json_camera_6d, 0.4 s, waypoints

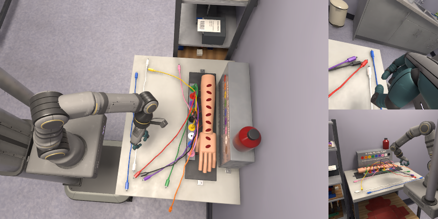R -88 137 956, 19 42 89, -68 71 -19, 6, tips 14 26 91, 15 53 92, 6 37 62. Base. Camera 1901, -1 -35 -94
{"arm": {"position": [-0.088, 0.137, 0.956], "rotation": [0.714, 0.566, -0.413, -0.676, 0.712, -0.192], "gripper": 0.006, "thumb": [0.014, 0.026, 0.091], "index": [0.015, 0.053, 0.092], "middle": [0.006, 0.037, 0.062]}, "base": [0.000, 0.000, 0.000]}

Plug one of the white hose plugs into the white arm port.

{"arm": {"position": [-0.116, 0.190, 1.010], "rotation": [0.218, 0.716, -0.664, -0.967, 0.250, -0.047], "gripper": 0.007, "thumb": [0.015, 0.025, 0.090], "index": [0.015, 0.052, 0.092], "middle": [0.006, 0.037, 0.062]}, "base": [0.000, 0.000, 0.000]}
